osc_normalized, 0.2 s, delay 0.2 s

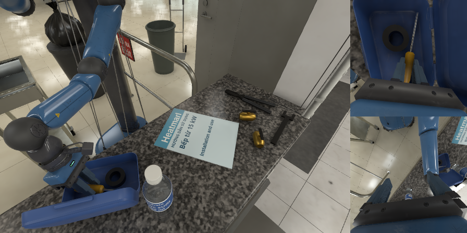R 631 99 1407, 0 0 -100, 0 100 0, 94. L 760 281 1047, 14 34 -93, 99 -2 14, 21. Camera 940 556 1538, -69 -7 -72, -6 100 -3

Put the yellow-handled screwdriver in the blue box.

[0.000, -0.001, 0.000, 0.000, 0.000, 0.000, -1.00, 0.000, -0.001, 0.000, 0.000, 0.000, 0.000, 0.99]
